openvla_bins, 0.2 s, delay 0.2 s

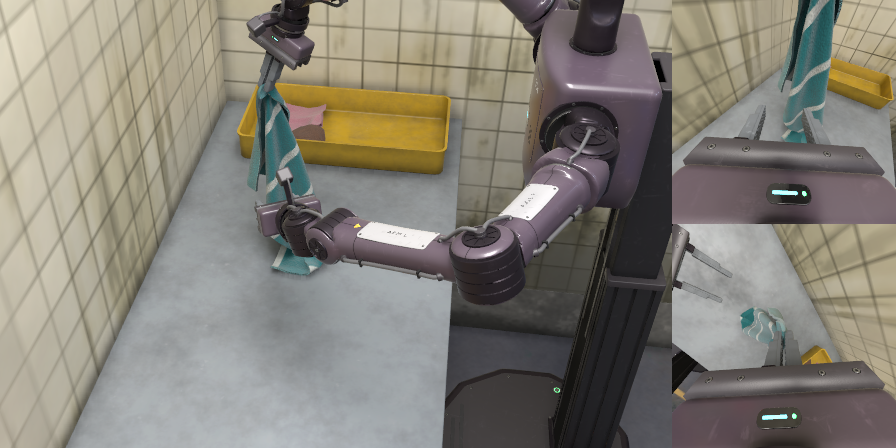R -130 -265 1602, -33 69 64, -76 -60 26, 4. L -114 -41 1614, -31 -27 91, 94 -22 26, 52. Base. Camera 1266, 0 -77 -64

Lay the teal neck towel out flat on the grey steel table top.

128 128 128 128 128 128 2 116 119 153 128 128 128 99 128 128 128
